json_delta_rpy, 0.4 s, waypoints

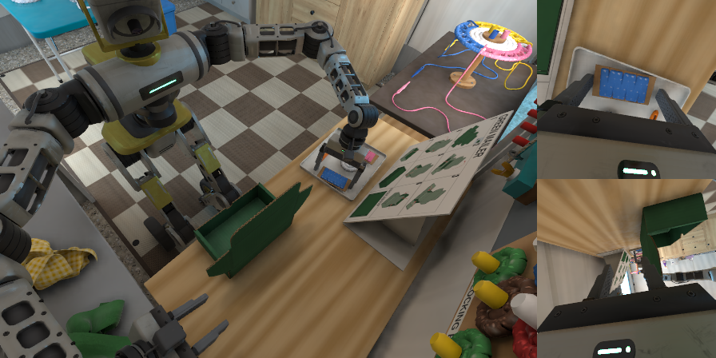R 570 -240 145, 4 84 -53, -100 4 -1, 50. L 513 277 19, 5 -27 -96, -98 -18 0, 110. Base. Camera 676 -243 687, -36 44 -82, 72 69 6

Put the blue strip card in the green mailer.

{"left": {"position": {"x": 0.1, "y": -0.2, "z": -0.2}, "grip": 0.91}}
